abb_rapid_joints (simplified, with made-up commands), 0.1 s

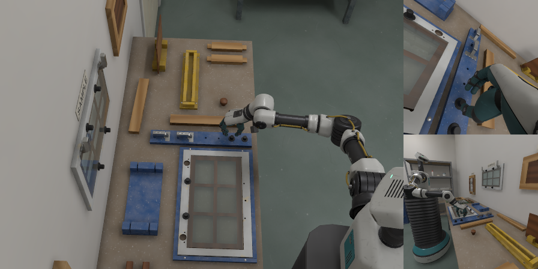R joints -1 67 86 67 -47 0, 445 -589 66, 1 0 -100, 100 -7 1, 26, tips 15 26 124, 24 67 125, 6 68 125, -10 40 66, -21 39 60. Torso joints 328. Base. Camera 467 537 1657, 5 -57 -82, -99 -13 3
MoveAbsJ [-1.2,66.6,86.1,66.6,-47.1,0.4], v10, fine, tool0;
g_MoveTo 26.0;
Set_thumb [15.2,26.4,124.2];
Set_index [23.5,67.2,125.1];
Set_middle [6.3,67.6,124.9];
Set_ring [-9.7,39.9,65.9];
Set_little [-21.3,38.7,59.7];
Set_torso [328.2];
Set_base [0.0,0.0,0.0];

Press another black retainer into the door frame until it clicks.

MoveAbsJ [-1.0,66.5,84.3,67.9,-46.6,-1.8], v80, fine, tool0;
g_MoveTo 26.3;
Set_thumb [15.2,26.5,124.2];
Set_middle [6.2,68.3,125.5];
Set_ring [-9.7,39.7,66.1];
Set_little [-21.1,38.6,59.7];
